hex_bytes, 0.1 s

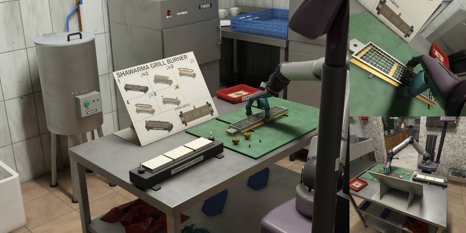R 306 718 1815, 0 100 0, -67 0 74, 68, tips 15 6 124, 23 88 126, 6 88 125, -10 41 57, -22 41 52. Base. Camera 751, -2 36 93, 100 5 0

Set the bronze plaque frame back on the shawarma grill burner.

81F7FC6F0800800800738800800800800800800800800800800800800800800800800800800
